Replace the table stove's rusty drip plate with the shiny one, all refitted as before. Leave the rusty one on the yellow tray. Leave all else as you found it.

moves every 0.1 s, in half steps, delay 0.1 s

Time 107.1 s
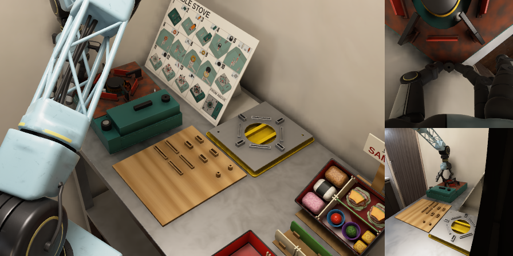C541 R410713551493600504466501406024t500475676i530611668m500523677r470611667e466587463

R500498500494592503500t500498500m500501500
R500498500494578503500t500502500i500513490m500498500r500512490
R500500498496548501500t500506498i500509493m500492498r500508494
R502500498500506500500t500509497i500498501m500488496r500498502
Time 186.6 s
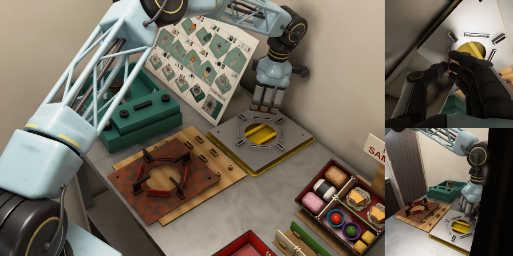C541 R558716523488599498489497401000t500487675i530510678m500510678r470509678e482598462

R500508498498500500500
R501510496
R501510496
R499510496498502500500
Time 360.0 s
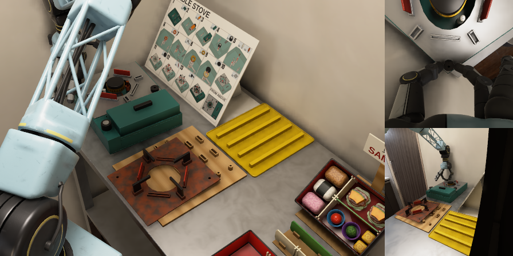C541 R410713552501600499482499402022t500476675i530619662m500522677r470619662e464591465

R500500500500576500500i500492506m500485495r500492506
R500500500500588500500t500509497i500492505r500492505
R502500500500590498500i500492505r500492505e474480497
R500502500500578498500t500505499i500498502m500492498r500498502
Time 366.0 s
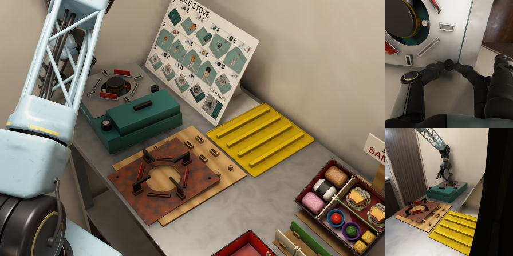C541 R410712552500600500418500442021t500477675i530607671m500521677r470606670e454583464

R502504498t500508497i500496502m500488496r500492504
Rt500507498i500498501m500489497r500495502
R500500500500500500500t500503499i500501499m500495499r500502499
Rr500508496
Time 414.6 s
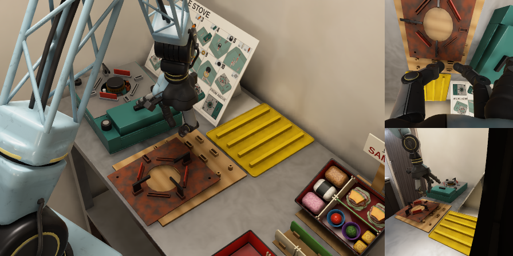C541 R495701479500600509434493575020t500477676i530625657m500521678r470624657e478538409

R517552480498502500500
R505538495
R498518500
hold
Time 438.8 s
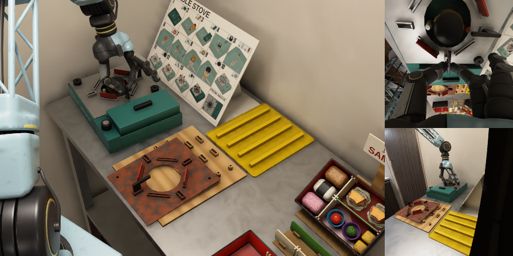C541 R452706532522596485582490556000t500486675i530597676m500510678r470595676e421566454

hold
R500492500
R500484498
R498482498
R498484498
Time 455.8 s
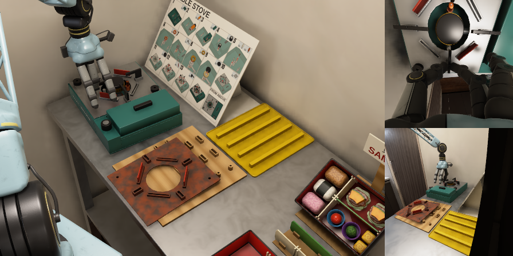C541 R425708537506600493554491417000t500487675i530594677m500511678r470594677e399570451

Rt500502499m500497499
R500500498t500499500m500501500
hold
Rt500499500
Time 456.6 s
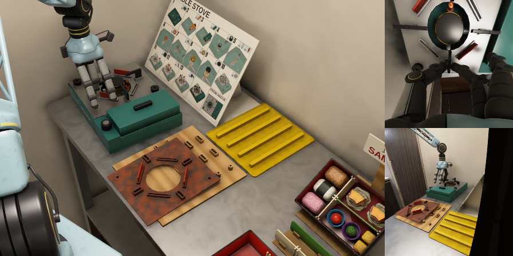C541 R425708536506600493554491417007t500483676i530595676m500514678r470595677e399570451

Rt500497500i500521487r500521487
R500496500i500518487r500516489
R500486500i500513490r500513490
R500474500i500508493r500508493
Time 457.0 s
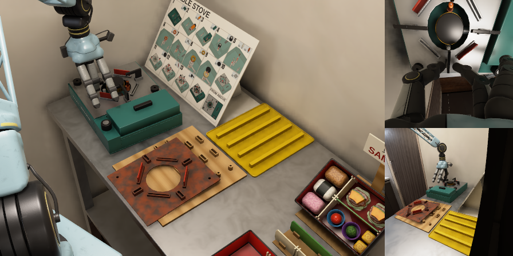C541 R425708536506600493554491417016t500479676i530619662m500519678r470618663e399570451

R500464500r500505496
R505464495498498500500
R517476480500494500500
R534490460500486500500i500501499
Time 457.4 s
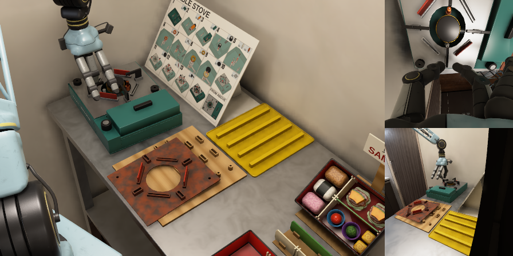C541 R425701536506600493556491417016t500479676i530624657m500519678r470625657e399566448

R551496434500478500500
R563498420502474500500
R566498414502472502500
R566498412500472502500
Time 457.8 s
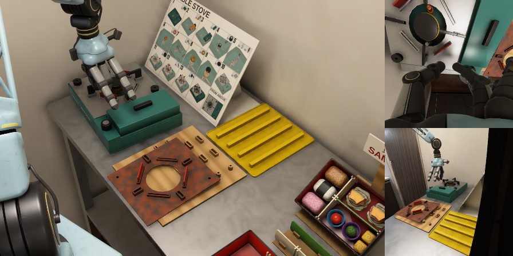C541 R437700521506600496569493428016t500479676i530624657m500519678r470624657e405557442

R568498412500472500500
R568498412500472500500
R570498413500472500500
R570500413500472500500
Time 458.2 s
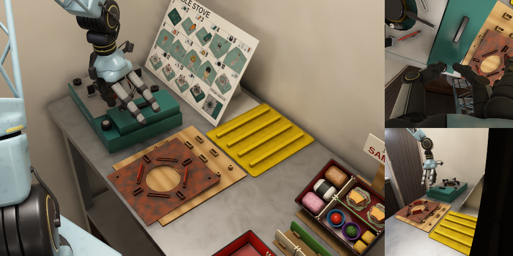C541 R451700502506600498583494445016t500479676i530625657m500519678r470624657e416546433

R568500412500470500500
R568498412500470500500
R568498414500472500500
R568500412500472500500
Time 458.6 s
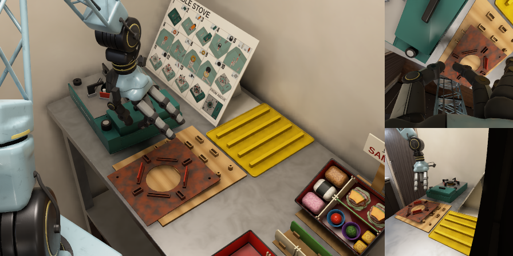C541 R468700481506600501594495467016t500479676i530625657m500519678r470624657e432536422

R568500412500472500500
R563508420500474500500
R548534440500480502500
R531558462500488500500
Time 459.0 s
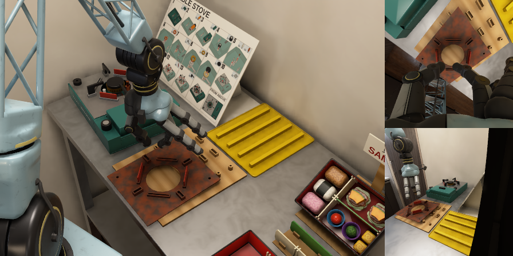C541 R480701465505600502599495485016t500479676i530625657m500519678r470624657e442533415

R514560484
R503542494
R498520498
R500506500500500500500
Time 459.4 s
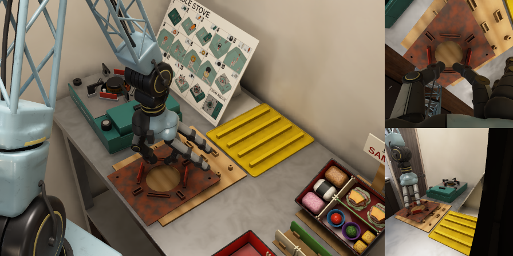C541 R483712461505600502599495488016t500479676i530625657m500519678r470624657e450538422

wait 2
Rt500499501i500499501m500501501
Rt500486505i500494506m500514504r500494505
Rt500461508i500482514m500538507r500482513
Rt500444503i500472518m500553502r500472517
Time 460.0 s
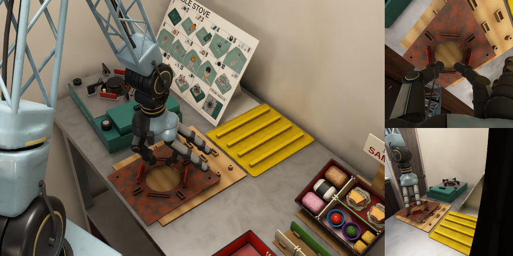C541 R483713462505600502599495488030t500473679i530622659m500526681r470621660e450538422

Rt500441495i500474515m500552496r500473515
Ri500482509m500538493
hold
hold
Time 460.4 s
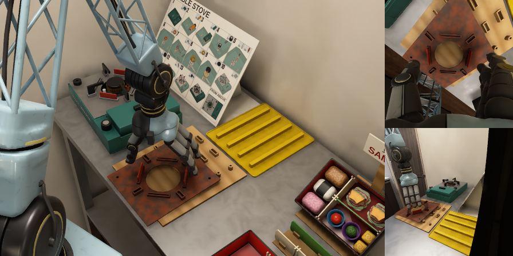C541 R483713462505600502599495488149t500413678i530593677m500585680r470593677e450538422

hold
R502520500t500500499i500497500m500498500r500496501
R504538499t500504500i500493500m500494500r500493501
R506548501i500491500m500491500r500490501
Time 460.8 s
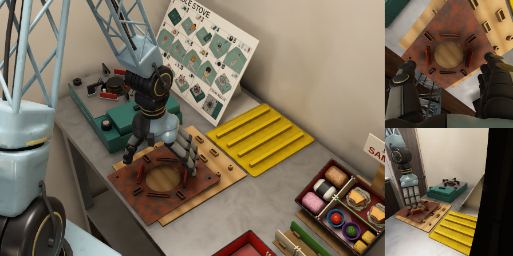C541 R483715461505600502599495488152t500409676i530589678m500588678r470589678e451539424

R504544501t500504500i500496500m500496500r500496500
R502534500t500503499i500496499m500496499r500497499
R500522500t500503499r500498499
R500510500t500503500i500498500
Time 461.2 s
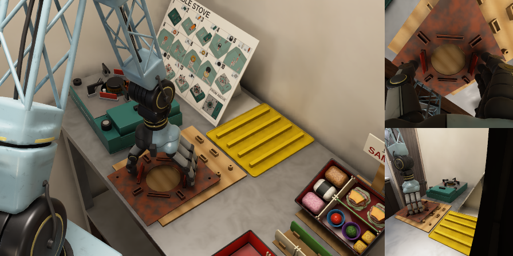C541 R484724462505600502599495488142t500415676i530581678m500580678r470581678e456545431

Ri500499500m500499500r500499500
Rt500510503i500494502m500495502r500495502
Rt500502500i500498500m500499500r500498500
Rt500504499i500496500m500496500r500495500
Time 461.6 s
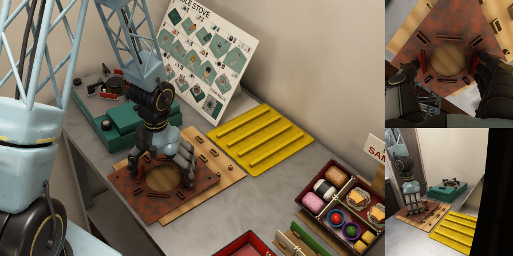C541 R484725462505600502599495488134t500420677i530577679m500577679r470578679e457546432

Rt500504498i500494499m500494499r500494499
Rt500508499i500491500m500491500r500491500
Rt500509500i500496500m500496500r500496500
Rt500499500i500499500m500499500r500501500
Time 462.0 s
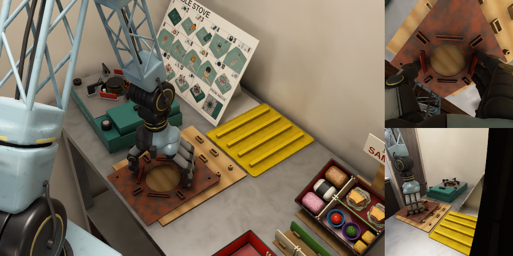C541 R484725462505600502599495488124t500424676i530571678m500571678r470571678e457546431

Rt500505502i500497501m500496501r500497501
Rt500514503i500491501m500491501r500492501
Rt500525502i500487501m500486501r500486501
Rt500526502i500486501m500486501r500487501
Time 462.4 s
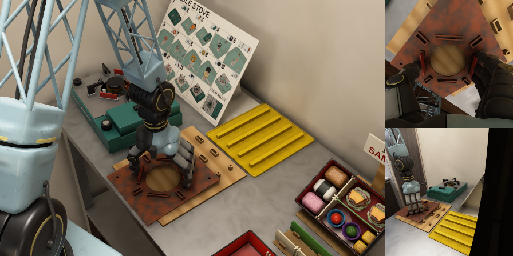C541 R484725462505600502599496488122t500425677i530570678m500570678r470570679e457546431

R500500500500500498500t500527501i500484501m500484501r500485501
Rt500527501m500484501
hold
hold
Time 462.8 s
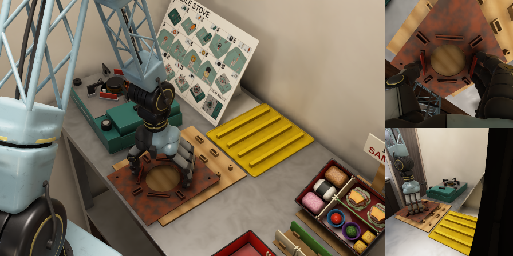C541 R484725462505600503599496488120t500426676i530570678m500570678r470569678e457546431

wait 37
Rm500484501
hold
hold
hold
hold
R500496498
R500490498
R500484500
R500482500
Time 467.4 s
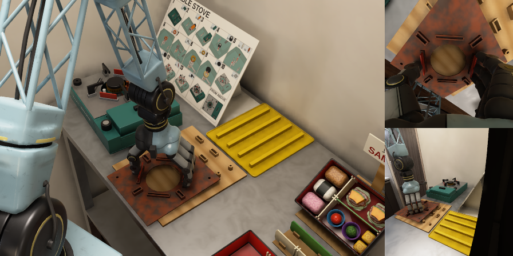C541 R484724462505600503599495488120t500426676i530569678m500569678r470569678e457545431

R500480500
R500476498
R498472498
R498472500
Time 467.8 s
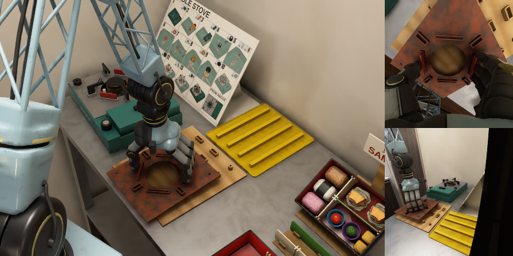C541 R484720462506600503599495488120t500426676i530569678m500569678r470569678e454543428

R500482500
R500492500
hold
hold
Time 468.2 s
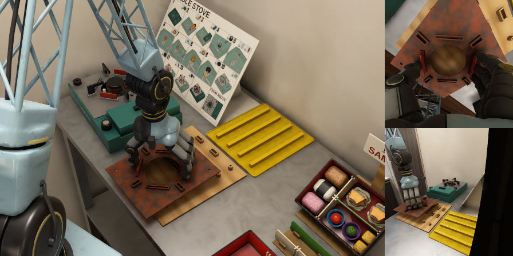C541 R483716461506600503599495488120t500426676i530569678m500569678r470569678e452540425

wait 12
R500496500
R500486500
R502472500
R510458501
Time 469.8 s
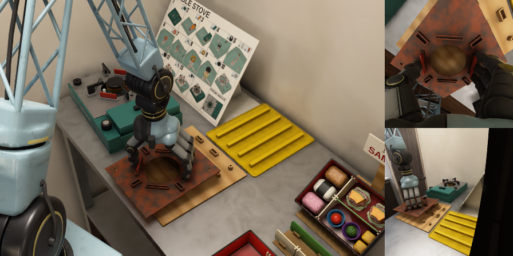C541 R483715462506600503599495488120t500426676i530569678m500569678r470569678e451540424

R523452507
R550462515500500502500
R578480523
R595492529498500502500
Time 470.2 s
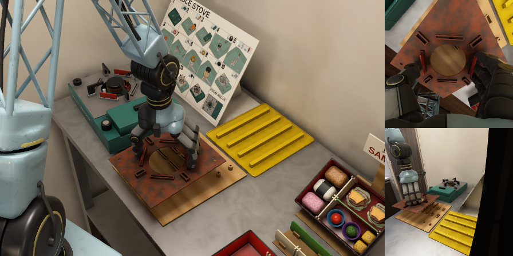C541 R491706464505600503599495488120t500426676i530569678m500569678r470569678e453537419

R599496530498500502500
R601498530
R603498530500500502500
R603498530
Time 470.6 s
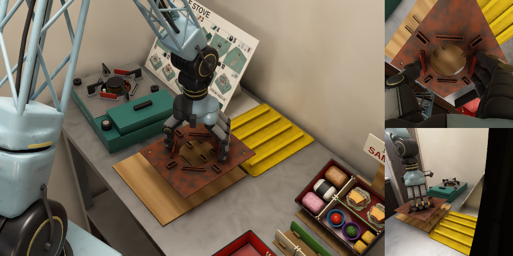C541 R513706470503600501599497488120t500426676i530569678m500569678r470569678e465542424

R601498530500500500500
R601498530500500500500
R601498532500500500500
R598498537500500502500t500526501
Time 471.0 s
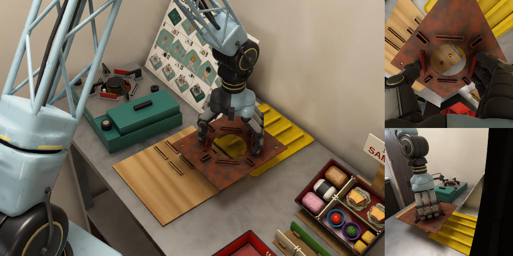C541 R532706476502600500599498488120t500426676i530569678m500569678r470569678e474548427

R591498547
R574498566500500500500
R553498584500500500500
R530502595500498500500
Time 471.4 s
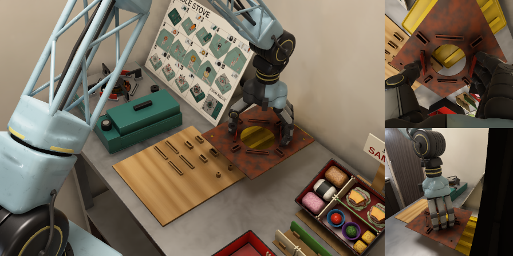C541 R554706489500600499599500488120t500426676i530569678m500569678r470569678e487562435

R516508593500498500500
R507526568500500500500
R503546537
R500554514
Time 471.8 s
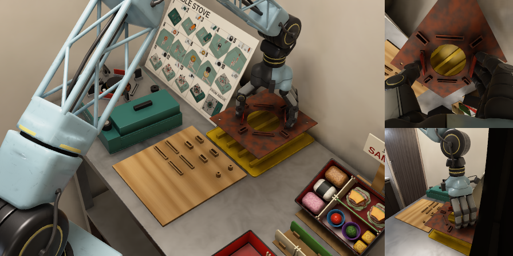C541 R557709505499600498599501489120t500426676i530569678m500569678r470569678e489572443

R500548502
R500536498
R500524498
R500516500
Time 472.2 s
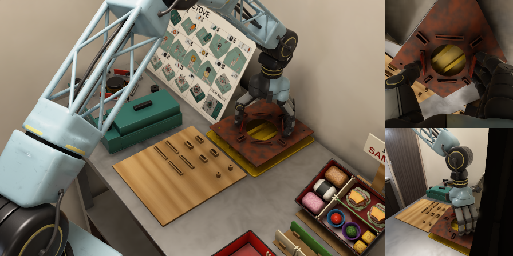C541 R557720506499600498599500489120t500426676i530569678m500569678r470569678e491579446

R498510500
R500508498
R500506498
hold
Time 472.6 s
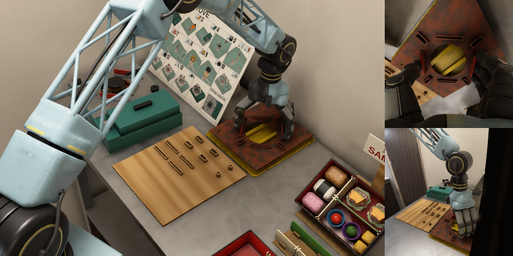C541 R557723507499600498599500489120t500426676i530569678m500569678r470569678e492580447

hold
R500500500
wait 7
Rt500513502i500492501m500492501r500493501
Rt500501500i500500501m500500501r500500501
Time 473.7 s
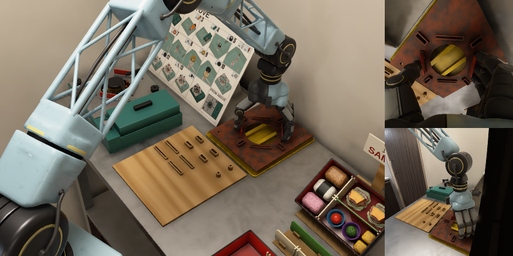C541 R557723506500600499599500489121t500425676i530569678m500569678r470569678e492580447

Rt500499500i500501500m500501500r500501500
hold
Rt500500501i500501500m500501500r500501500
Rt500499500
